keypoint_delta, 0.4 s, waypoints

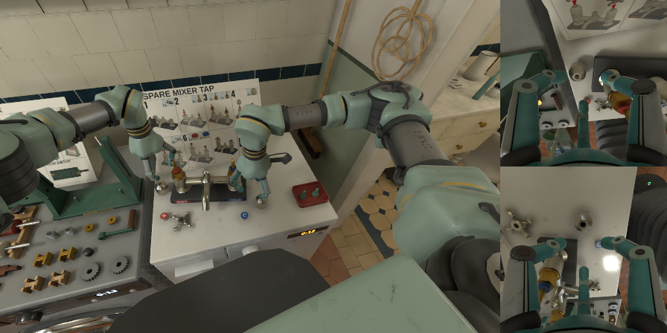R 11 527 375, 0 100 0, -40 0 -92, 60, tips 0 -38 146, 33 19 146, -33 19 147. L -299 524 450, 0 100 -1, 83 0 56, 60, tips 0 38 147, 33 -19 146, -33 -19 147. Base. Head -22 49. Camera 1484, 0 75 66, 100 0 0

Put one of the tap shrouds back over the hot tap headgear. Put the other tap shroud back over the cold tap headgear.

R530546504483499508516499489t500500500i500500500m500500500 L486549484470500522530499479t500500500i500500500m499500500 B500500500 E500500
